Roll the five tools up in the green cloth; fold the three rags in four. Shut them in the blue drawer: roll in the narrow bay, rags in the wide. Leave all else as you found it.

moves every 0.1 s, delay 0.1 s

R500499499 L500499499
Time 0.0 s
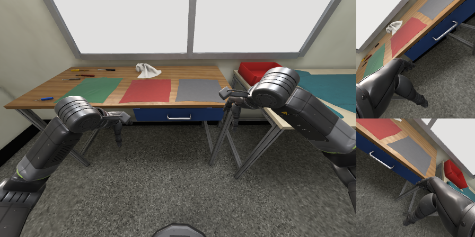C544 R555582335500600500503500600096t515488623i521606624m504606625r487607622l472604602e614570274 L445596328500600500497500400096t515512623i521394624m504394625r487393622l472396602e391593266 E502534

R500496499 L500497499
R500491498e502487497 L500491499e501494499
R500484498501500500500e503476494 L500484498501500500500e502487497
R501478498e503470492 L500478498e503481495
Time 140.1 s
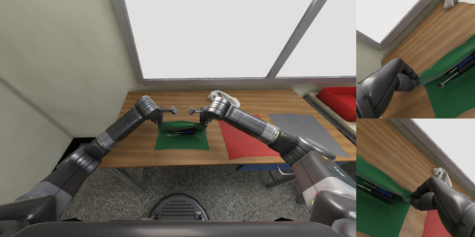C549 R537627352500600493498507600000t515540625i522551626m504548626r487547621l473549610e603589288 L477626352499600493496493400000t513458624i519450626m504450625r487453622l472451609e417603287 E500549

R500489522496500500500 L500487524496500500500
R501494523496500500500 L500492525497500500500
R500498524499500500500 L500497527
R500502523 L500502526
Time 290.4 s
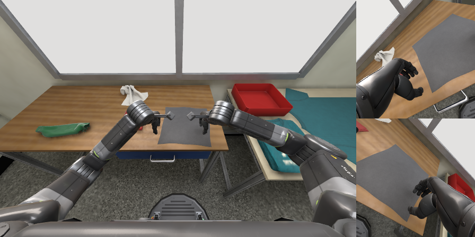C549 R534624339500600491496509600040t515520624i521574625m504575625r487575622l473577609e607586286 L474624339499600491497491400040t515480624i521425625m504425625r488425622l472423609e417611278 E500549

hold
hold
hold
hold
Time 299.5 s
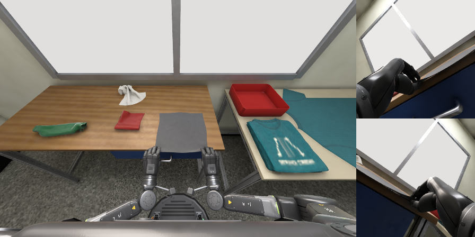C549 R536646319497547588498412547000t515536625i521551626m503550627r487551622l472551609e608613251 L476646319503547588498588453001t515463624i521445626m504449626r488453622l472448609e408623229 E500549

Rt500507498i499497499 Lt500494500i500506499
Rt501515494i499492497m501495497 Lt500492499i500506498
Rt502523490i498487495m501492496 Li499505498m500503498
Rt503526489i498486494m501492496 Lt501484495i498509497m501506497
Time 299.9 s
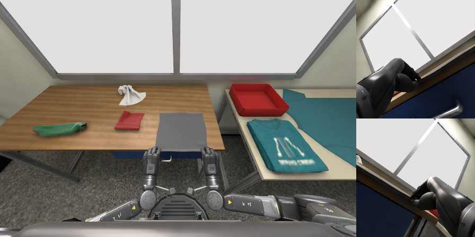C549 R536646319497547588498412547000t515538626i521551626m504549626r487547622l472549609e608613251 L476646319503547588498588453000t515463626i522448626m504451627r488453622l472451609e408623229 E500549

Lt503477491i498513495m501508496
L499500501t503474489i498515494m501509496
hold
Lm501508496
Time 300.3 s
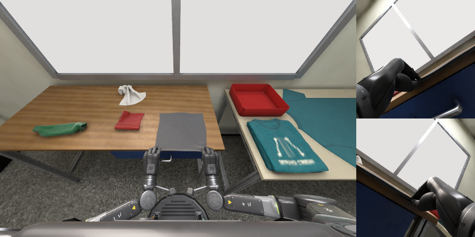C549 R536646319497547588498412547000t513539625i517550625m503548626r487547622l472549609e608613251 L476646319503547588498588453000t514461625i521448626m504452626r488453622l472451609e408623229 E500549

R501500501500501500500
R501498501 L499499501i501516494
R501495501498500500500 L499495501498500501500
R501490502497500500500 L499490502497500501500
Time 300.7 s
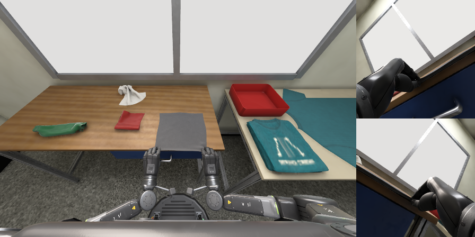C549 R535645319498548588499412548000t513539625i517550625m503548626r487547622l472549609e608613251 L476646319503548588498588453000t515460625i523450626m503452626r488453622l472451609e407622229 E500549

R501485505496500500500 L499485504496500500500i495512495
R501482508494500499500 L498482508494500500500e493497504
R501479513490501499500 L498479513490500501500
R501477517487501499500e509487513 L498477517487500501500
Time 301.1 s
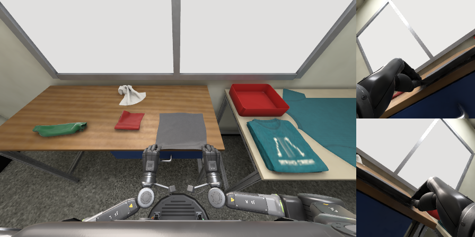C549 R535641320497553585499415553000t513539625i517550625m503548626r487547622l472549609e610610252 L476640320504553585498585447000t515459625i523451625m503452626r488453622l472451609e406622229 E500549

R502476520486500499500e509485516 L499476520486500501500
R502476522486500499500e508485517 L499476522486500501500
R502478523486500500500e505486519 L499478523486500501500
R502479525486500500500 L499479525486499501500
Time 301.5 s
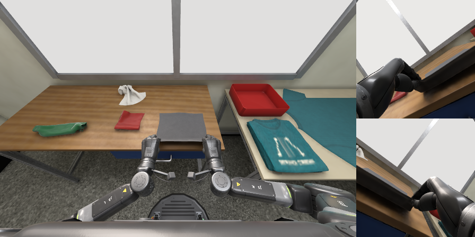C549 R536632327498568573498427568000t513539625i517550625m503548626r487547622l472549609e613605258 L476632327503568573497573432000t515459625i522451625m503452626r488453622l472451609e406622235 E500549

R502481527485500499500 L499481527485500501500
R502483528484500499500 L499483528484500501500
R501486529484500499500 L499486529484500501500
R502488530484500499500 L499489530484500501500
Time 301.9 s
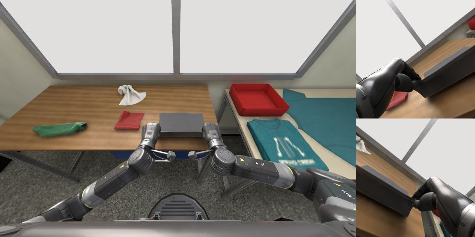C549 R536625337498583556498444583000t513539625i517550625m503548626r487547622l472549609e614599267 L477624337503582557497557418000t515459625i522451625m503452626r488453622l472451609e409621250 E500549

R502491531484500499500e493482528 L499492531484500501500
R502493531484500499500e491482528 L499493531484500502500
R502496531484500499500e489484526 L499496531483500501500
R502499530484500499500e487486524 L500500530484500501500
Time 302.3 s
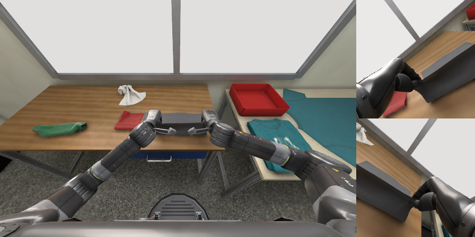C549 R536622349499593535497464593000t513539625i517550625m503548626r487547622l472549609e610593279 L477622349502593536496536407000t515459625i522451625m503452626r488453622l472451609e415617268 E500549

R502502530484500499500e485487524 L499502530484500501500
R501505530484500499500e483489523 L499505530484500501500
R501507529484501499500 L499508529484500501500
R501509528485501499500 L499510528484500501500
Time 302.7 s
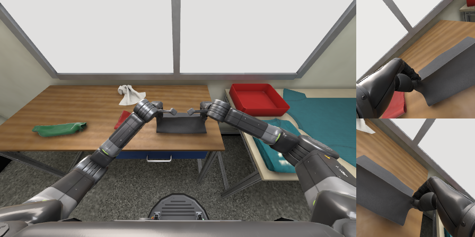C549 R536624362500600509497491600000t514539625i517551625m503548626r487547622l472549609e602587291 L477624363501600510496510401000t515459625i522450625m503452627r488453622l472451609e424609285 E500549

R502511526485500500500 L499511526485500501500
R502513525486500500500 L500513525486500501500
R501515524489500499500 L500516523488500501500
R501518522491500499500 L499518522490500500500
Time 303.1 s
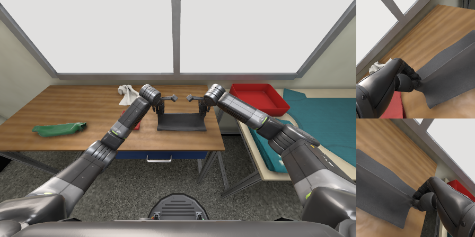C549 R536629371500599490497510599000t514539625i517551625m503548626r487547622l472549609e594585296 L478629371500600490495490401000t515459625i522450625m503452627r488453622l472451609e431603292 E500549

R501520520491500500500 L498520520492500500500
R501520518492500500500 L499520518492500501500
R501518515493500499500 L499518515493500501500
R502515512495500499500 L499515512495500500500
